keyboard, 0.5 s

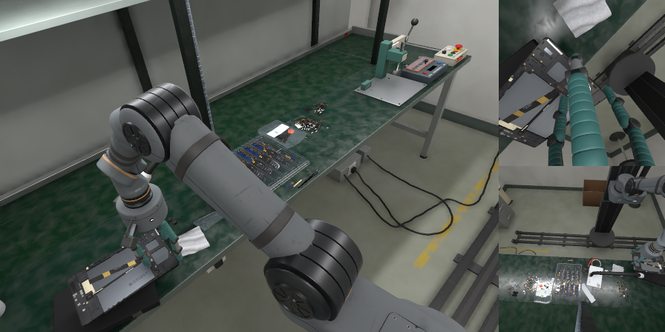R -288 682 480, 1 100 0, 80 0 60, 82. Base. Camera 820, -6 65 76, 100 9 0

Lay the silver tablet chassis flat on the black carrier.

> a69 f63 s28 e8 x10
